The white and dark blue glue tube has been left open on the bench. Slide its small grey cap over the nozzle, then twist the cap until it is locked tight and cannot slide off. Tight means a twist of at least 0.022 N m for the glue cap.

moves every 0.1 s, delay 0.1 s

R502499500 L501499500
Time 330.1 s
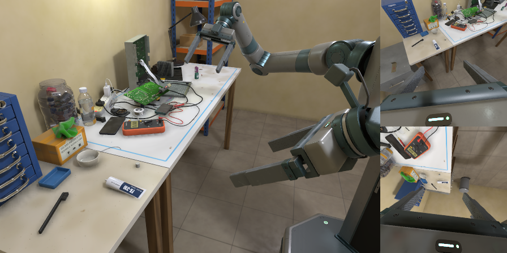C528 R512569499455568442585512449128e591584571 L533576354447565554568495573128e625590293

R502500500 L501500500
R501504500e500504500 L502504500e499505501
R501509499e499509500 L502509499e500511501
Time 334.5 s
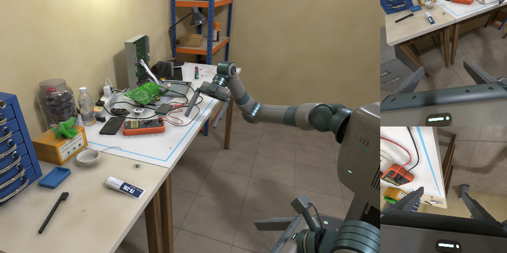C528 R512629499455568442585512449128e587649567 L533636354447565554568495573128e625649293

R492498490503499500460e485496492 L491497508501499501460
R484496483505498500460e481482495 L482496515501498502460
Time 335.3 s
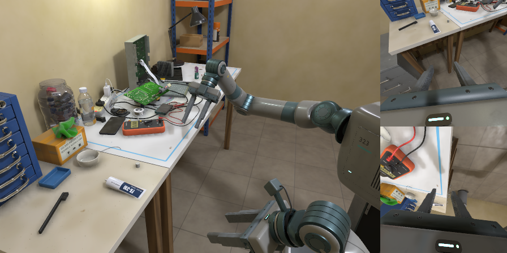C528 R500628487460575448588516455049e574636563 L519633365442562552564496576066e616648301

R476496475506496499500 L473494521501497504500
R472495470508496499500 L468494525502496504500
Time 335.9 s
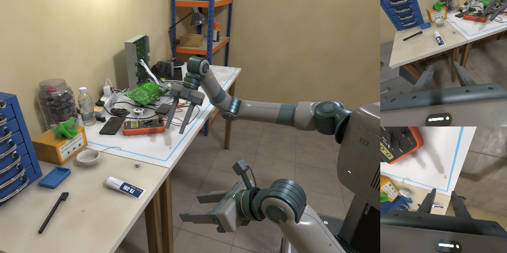C528 R484626471466584458592519465049e552632540 L500630379434556549559498581066e605646313

R457497456516492497500 L449492539503493507500
R458500457517491496500 L449492539503492508500e475495548
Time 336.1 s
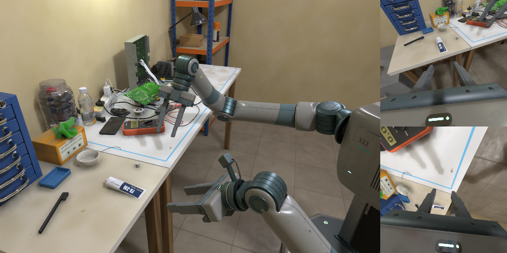C528 R476625463471588464594520472049e544627528 L491629386430553548556499583066e600644320

R459503458518490495500 L449493539503492508500e477496551
R463506462518489494500 L449495538504491509500e480497550
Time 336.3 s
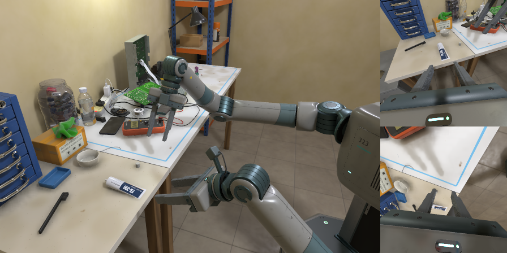C528 R469626456475593471596519479049e538621516 L482628393426549546552500585066e595643328

R468510467518489494500 L448497537504491510500e482497552
R477512477517489494500e493458437 L452499533505490511500e486501549
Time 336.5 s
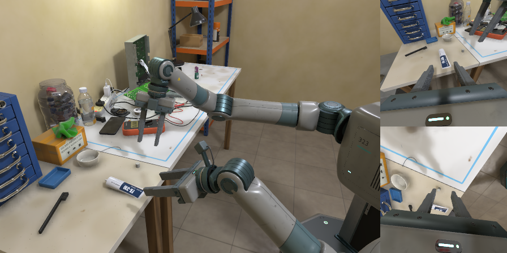C528 R462627449481596480598517488049e534613502 L473627399422545543548500588066e592642336

R484514485515490494500e499463447 L457501529505490511500
R491513494512492495500e502473461 L468504520504491510500
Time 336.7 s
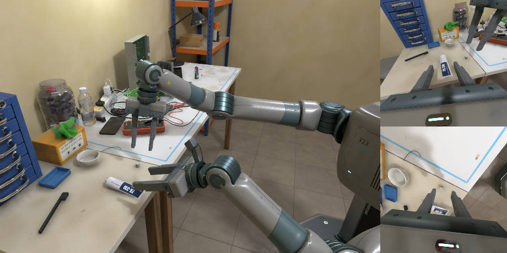C528 R458629445487598489599513496049e533605491 L464628405417539540543500590066e589641345

R496511498509494497500 L478505513503492508500e497505523
R499507500 L488504505502495506500e500505510
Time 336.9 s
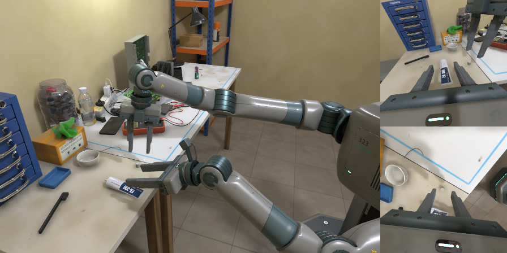C528 R456631444490599495600510501049e533600483 L459628409413533537539501592066e588642351

R501504499503498499500 Le500502504
L500500500
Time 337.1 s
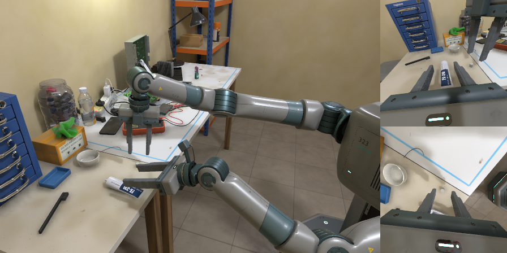C528 R456633444491600498600509504049e533598480 L456629409411530534536501593066e587643354

R502499499500500500500
R502499500
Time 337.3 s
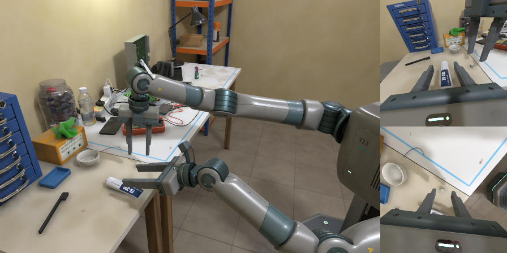C528 R456633444492600498600508504049e533598479 L456630409411529534536501593066e588643354

hold
hold
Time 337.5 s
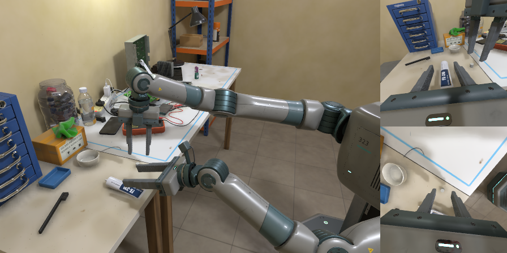C528 R456633444491600498600509504049e533598479 L456630409411529534536501593066e588644354

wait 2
R503498500 L502497499
hold
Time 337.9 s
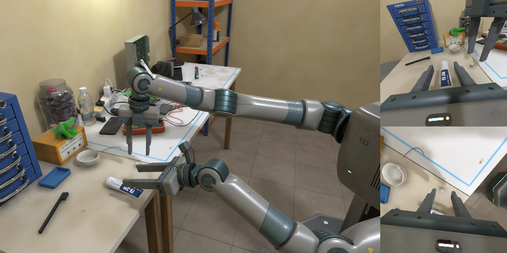C528 R456633444491600498600509504049e533598480 L456630409411529534536501593066e588644354

R503498499
R503498499
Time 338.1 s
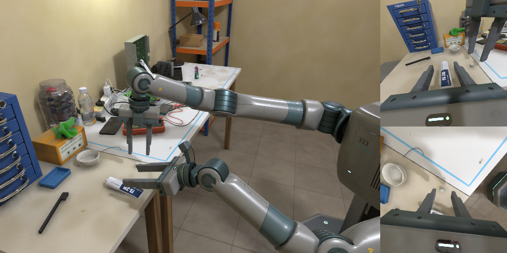C528 R456633444491600498600509504049e533598480 L456629409411529534536501593066e588644354

L502498500
hold
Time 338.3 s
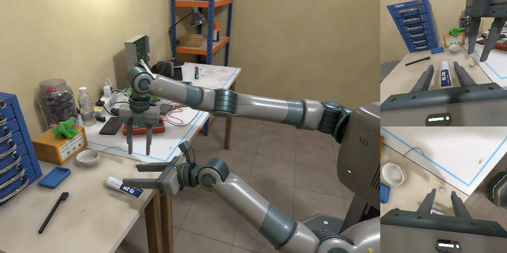C528 R456633444491600498600509504049e533598480 L456629409411529534536501593066e588644353

hold
R500505498500500500484 L493505503e497492504
R498512497 L483513506501499500500e494485509
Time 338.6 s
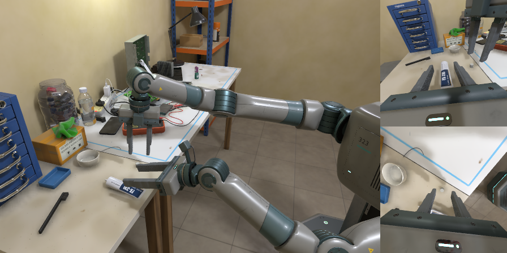C528 R456633444491600498600509504049e533598480 L457629409411529534536501593066e588644353

R496521496 L474521510e491479518
R496525496 L470527511e490475526
